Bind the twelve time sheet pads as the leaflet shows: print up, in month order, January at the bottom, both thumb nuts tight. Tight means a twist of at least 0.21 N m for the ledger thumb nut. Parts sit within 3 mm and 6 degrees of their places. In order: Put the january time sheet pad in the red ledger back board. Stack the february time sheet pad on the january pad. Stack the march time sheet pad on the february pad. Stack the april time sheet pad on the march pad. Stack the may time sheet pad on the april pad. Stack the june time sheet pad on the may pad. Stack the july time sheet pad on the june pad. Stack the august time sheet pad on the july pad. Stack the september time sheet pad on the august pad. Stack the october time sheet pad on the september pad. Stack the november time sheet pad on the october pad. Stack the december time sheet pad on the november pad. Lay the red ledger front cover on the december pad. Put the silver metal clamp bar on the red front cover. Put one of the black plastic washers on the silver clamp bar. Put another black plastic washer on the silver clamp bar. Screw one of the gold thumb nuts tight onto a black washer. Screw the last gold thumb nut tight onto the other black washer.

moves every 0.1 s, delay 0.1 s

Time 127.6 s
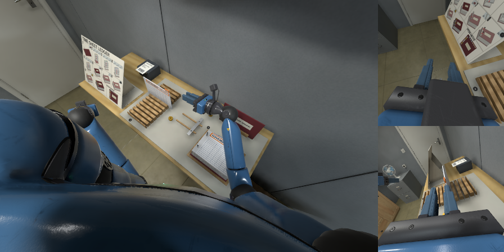C559 R495632372423517561563519575017e551648261 L379637357450558565586521547036e447653270 E517560

R466508528510499492500
R469515525506500495500
R473519521
R480522515501500499500
R487523510
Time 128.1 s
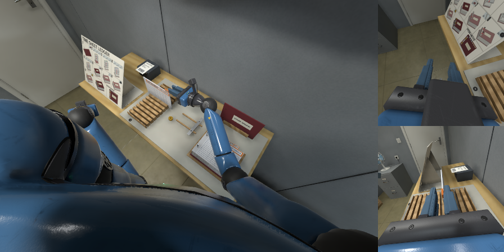C559 R477637387424517563564501577017e543641274 L379637357450558565586521547036e447653270 E517560

R491523507
R492522506
R494520504
R495516503
R497509502
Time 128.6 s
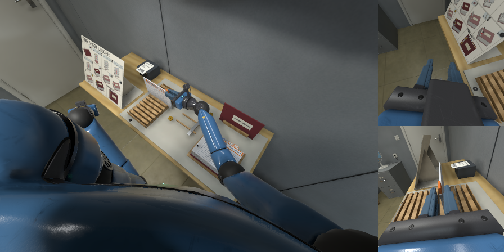C559 R472649391424517562563500577017e540639278 L379637357450558565586521547036e447653270 E517560

hold
hold
hold
R500500500500500500483
hold
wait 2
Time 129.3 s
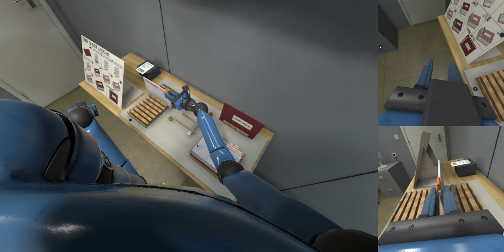C559 R471651392424517563563500577011e540638279 L379637357450558565586521547036e447653270 E517560

hold
hold
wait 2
R502490499
R503479497
R506466495500500500500
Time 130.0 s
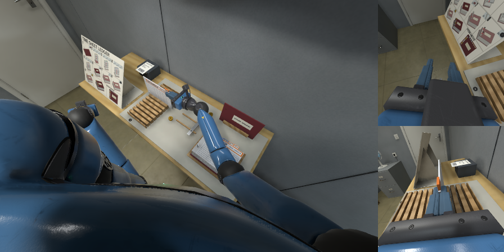C559 R472648391424518562563500577004e540638278 L379637357450558565586521547036e447653269 E517560

R511459491
R520463484
R530473475
R540479467
R548482462
